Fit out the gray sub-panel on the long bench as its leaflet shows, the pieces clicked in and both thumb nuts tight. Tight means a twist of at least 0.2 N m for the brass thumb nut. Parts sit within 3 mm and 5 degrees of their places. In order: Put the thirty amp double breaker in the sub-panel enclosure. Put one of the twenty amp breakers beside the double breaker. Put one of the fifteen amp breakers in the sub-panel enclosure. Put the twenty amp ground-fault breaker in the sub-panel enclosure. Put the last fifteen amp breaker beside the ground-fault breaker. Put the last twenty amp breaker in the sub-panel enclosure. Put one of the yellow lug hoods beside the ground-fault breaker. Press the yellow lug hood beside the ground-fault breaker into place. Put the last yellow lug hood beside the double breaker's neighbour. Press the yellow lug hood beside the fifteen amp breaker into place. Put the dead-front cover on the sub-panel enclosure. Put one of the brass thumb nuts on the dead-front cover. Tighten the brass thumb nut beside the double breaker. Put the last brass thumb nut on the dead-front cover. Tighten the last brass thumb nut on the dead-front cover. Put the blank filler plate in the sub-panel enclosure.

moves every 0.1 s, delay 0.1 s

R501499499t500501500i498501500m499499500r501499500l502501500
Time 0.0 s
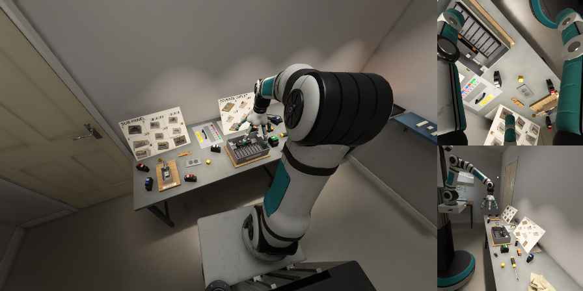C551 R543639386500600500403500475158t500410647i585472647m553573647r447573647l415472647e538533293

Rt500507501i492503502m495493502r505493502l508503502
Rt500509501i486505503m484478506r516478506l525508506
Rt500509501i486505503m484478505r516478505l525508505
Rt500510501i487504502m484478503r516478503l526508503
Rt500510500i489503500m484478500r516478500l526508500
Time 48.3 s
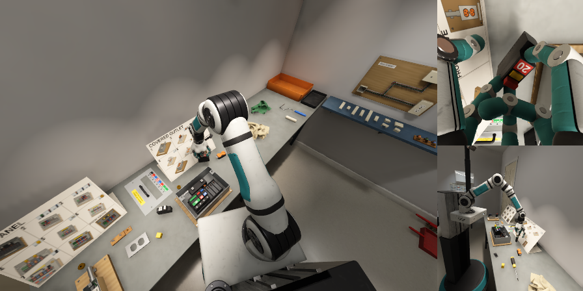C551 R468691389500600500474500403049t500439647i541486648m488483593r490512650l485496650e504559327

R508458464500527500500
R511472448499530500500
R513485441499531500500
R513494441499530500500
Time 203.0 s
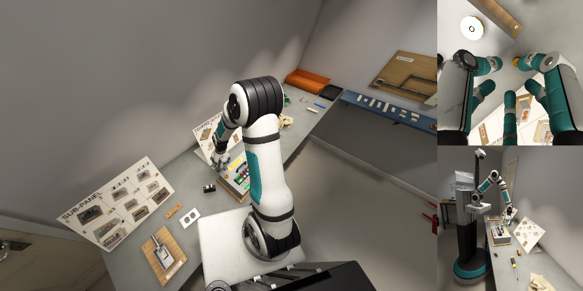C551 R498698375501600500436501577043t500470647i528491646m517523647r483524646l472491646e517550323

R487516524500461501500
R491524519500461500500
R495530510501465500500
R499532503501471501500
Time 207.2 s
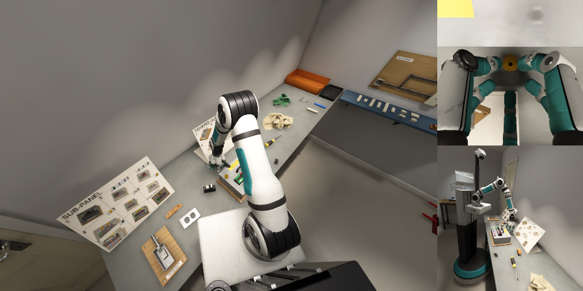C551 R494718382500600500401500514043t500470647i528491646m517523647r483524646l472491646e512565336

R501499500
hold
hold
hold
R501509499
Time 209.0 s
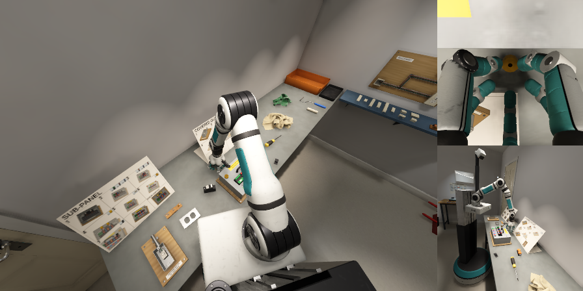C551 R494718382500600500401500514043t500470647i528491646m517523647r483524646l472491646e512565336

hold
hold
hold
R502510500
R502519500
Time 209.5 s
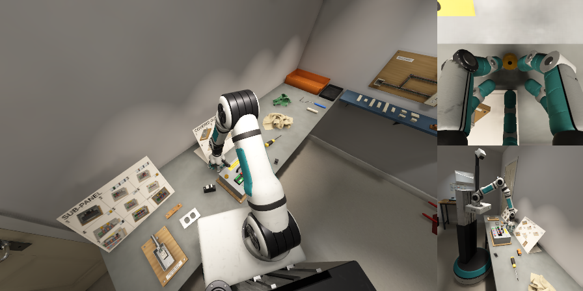C551 R494718382500600500401500514043t500470647i528491646m517523647r483524646l472491646e511566337

R501521500
R501516500
R501509499
hold
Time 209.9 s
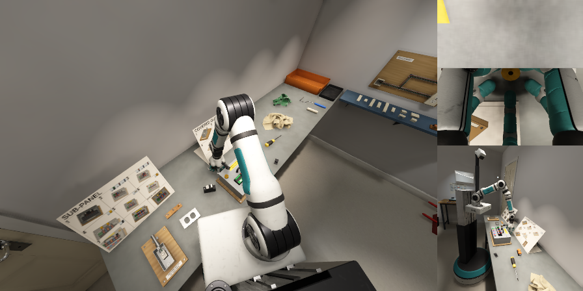C551 R494726382500600500401500514043t500470647i528491646m517523647r483524646l472491646e510572340

hold
hold
R501490499
R501482499
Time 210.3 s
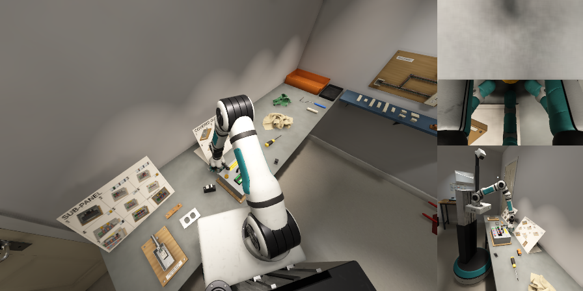C551 R494725382500600500401500514043t500470647i528491646m517523647r483524646l472491646e510571340

R501478499
R501480499499500500500
R501487500
hold
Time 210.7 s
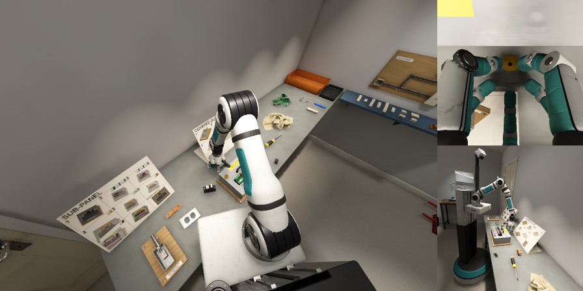C551 R494718382500600500401500514043t500470647i528491646m517523647r483524646l472491646e512566337

hold
hold
R501509499501501501500
R501519498
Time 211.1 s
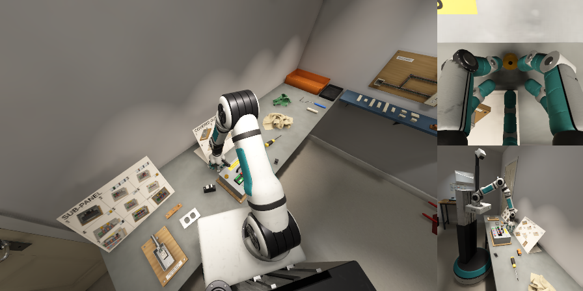C551 R494720382500600500401500515043t500470647i528491646m517523647r483524646l472491646e511566337

R501521499
R501516500
R501509499
hold
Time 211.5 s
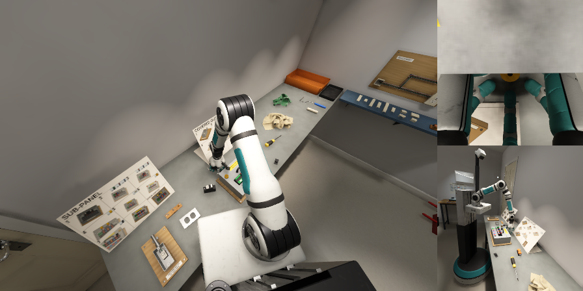C551 R494726382500600500401500515043t500470647i528491646m517523647r483524646l472491646e510572340

hold
hold
R501490499
R501482500
R501478500
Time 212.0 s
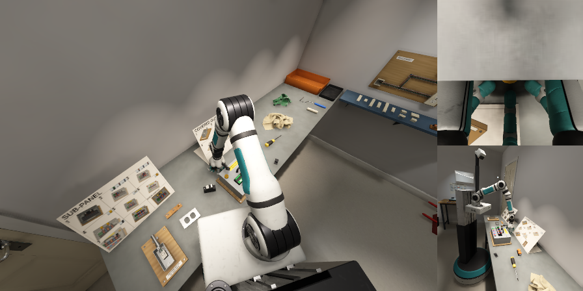C551 R494724382500600500401500515043t500470647i528491646m517523647r483524646l472491646e511569339

R502480499
R502487499
hold
hold
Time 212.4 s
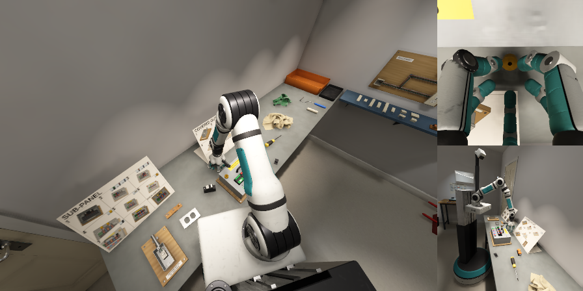C551 R494717382500600500401500515043t500470647i528491646m517523647r483524646l472491646e512565336

hold
R500509500500499500500
R500519500
R500521499
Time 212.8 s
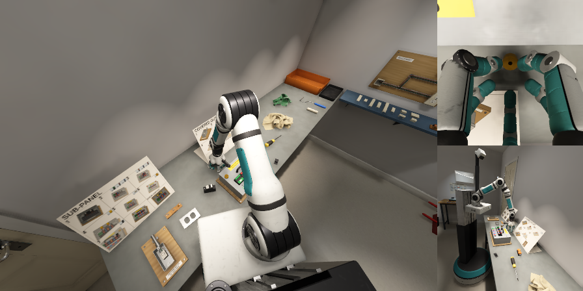C551 R494720382500600500401500514043t500470647i528491646m517523647r483524646l472491646e511568339

R501516499500500500500
R501508499
R501502499
hold
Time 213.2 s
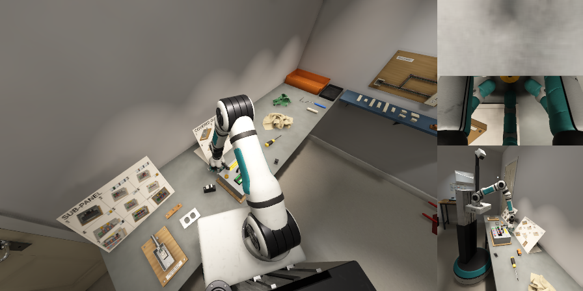C551 R494726382500600500401500514043t500470647i528491646m517523647r483524646l472491646e510572340

hold
R501491500
R501482500
R502478499
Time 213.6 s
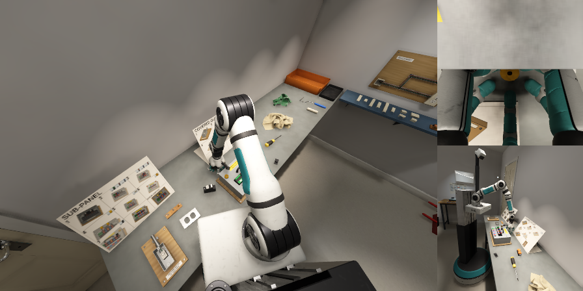C551 R494723382500600500401500514043t500470647i528491646m517523647r483524646l472491646e511569339

R502480499
R501487500
hold
hold
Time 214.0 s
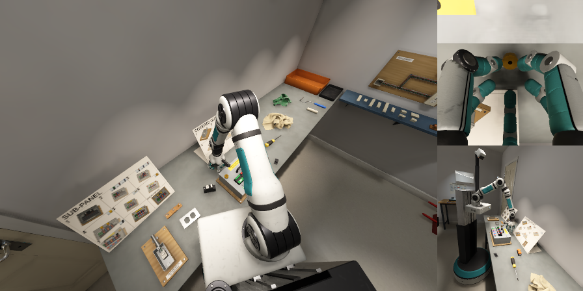C551 R494717382500600500401500514043t500470647i528491646m517523647r483524646l472491646e512565336

hold
R500491500
R499485502
R498495503
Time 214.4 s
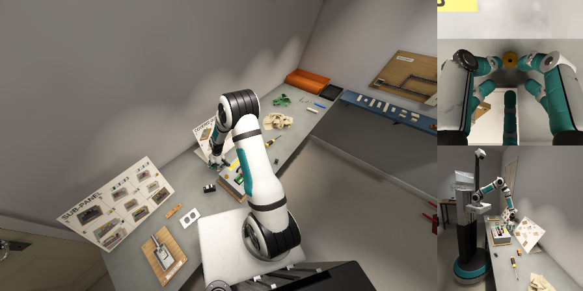C551 R494715383500600500401500514043t500470647i528491646m517523647r483524646l472491646e512564335

R498510503
R499511502
hold
hold
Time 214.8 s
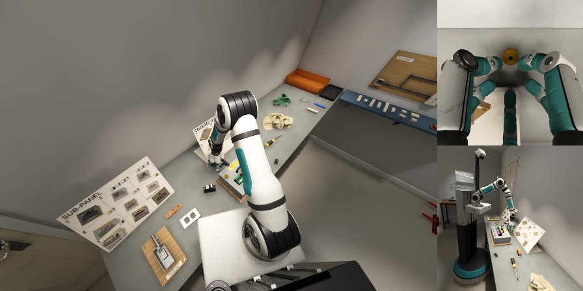C551 R493718384500600500401500514043t500470647i528491646m517523647r483524646l472491646e511566337

hold
R504509495
R506518492
R505520494
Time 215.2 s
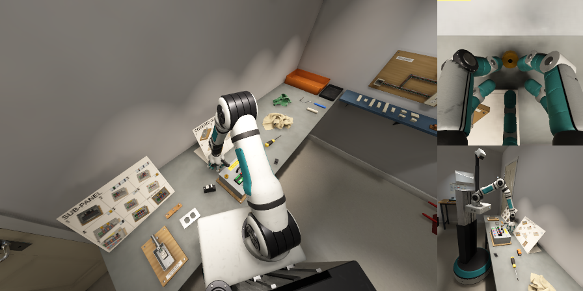C551 R494722382500600500401500514043t500470647i528491646m517523647r483524646l472491646e511568338

R503516498
R502509499
hold
R501499499
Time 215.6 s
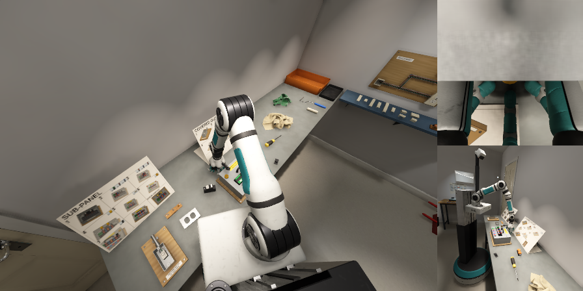C551 R494726382500600500401500514043t500470647i528491646m517523647r483524646l472491646e510572340

hold
Rt500502500i499501500m498498500r501499500l501500500
R501499499501501500500t500506500i495502500m496496500r503496500l504501500
Rt500509500i492503500m495493500r505493500l507502500
R501499499500501500500t500510500i490503500m494491500r506492500l510503500
R501499500t500511500i489503500m493491500r507491500l511504500
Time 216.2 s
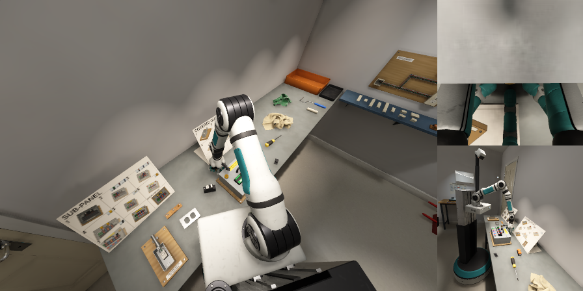C551 R494726382500600500401500515027t500479647i521493647m513517647r487518647l478493647e510571340

R501499500500501500500t500506500i494502500m496495500r503496500l510503500
Rt500500499i500500499m500499499r500499500l505502500
R501500499500501500500t500507496i490503495m494491494r505493495l506502496
Rt500515491i480506488m487482487r512484488l516505489
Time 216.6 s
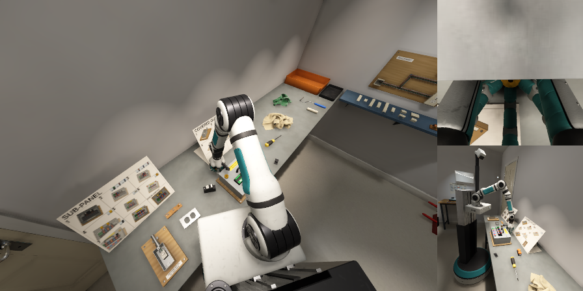C551 R494726382500600500401500516023t500481648i519494648m512516648r489516648l483494648e510571340

Rt500521488i472508482m482476481r516478483l524508483
Rt500517491i477507486m485480485r513482487l519506487
Ri477506486
Rr514483487l518506488
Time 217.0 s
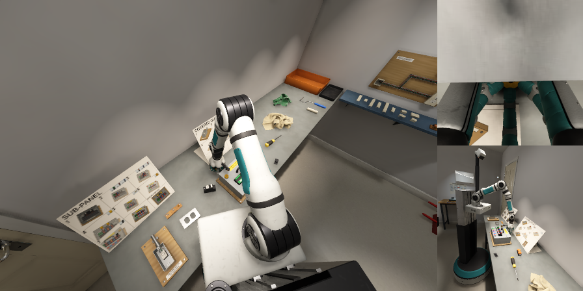C551 R494726382500600500401500517019t500483647i518495647m511515647r489514646l484495646e510572340

R501497500
R501487500
R501475499
R501464499500494500500r515484488
